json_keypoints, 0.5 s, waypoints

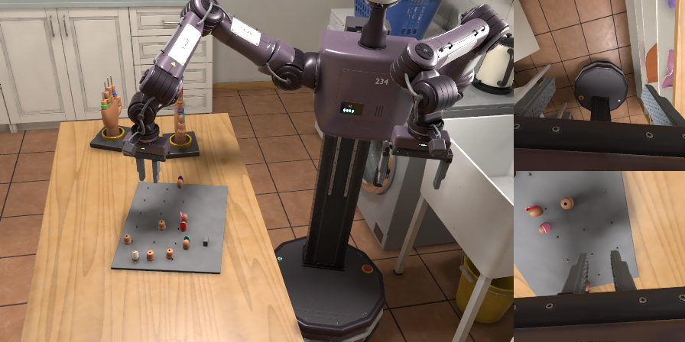R 406 -567 1008, 0 0 -100, -8 -100 0, 28. L 538 61 1184, 0 0 -100, 0 -100 0, 110. Base. Camera 1448 -215 1829, -81 -5 -59, -11 99 6
{"right": {"points": [406.1, -567.2, 1127.8, 407.8, -543.6, 1007.8, 403.9, -591.1, 1007.9]}, "left": {"points": [538.5, 60.6, 1304.1, 538.3, -4.1, 1184.0, 538.4, 125.9, 1184.3]}, "base": [0.0, 0.0, 0.000]}

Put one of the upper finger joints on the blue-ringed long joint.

{"right": {"points": [472.0, -521.6, 1068.4, 474.4, -497.7, 948.5, 470.6, -545.2, 948.4]}, "left": {"points": [538.2, 60.6, 1304.3, 538.1, -4.2, 1184.2, 538.1, 125.8, 1184.4]}}
